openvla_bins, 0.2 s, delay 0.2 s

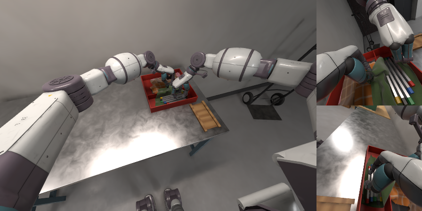R 150 -62 766, 16 71 69, -99 13 9, 12, tips 22 37 151, 23 84 153, 9 54 91. L 84 -163 844, 20 67 71, -91 39 -11, 0, tips 20 -48 151, 25 -66 153, 8 -56 79. Base. Head -14 54. Camera 674, 0 -58 -81

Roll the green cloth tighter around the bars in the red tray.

127 128 130 125 122 126 48 128 128 128 128 128 128 128 128 128 128 128 128 128 128 128 0 128 128 128 128 128 128 128 128 128 128 128 128 128 128
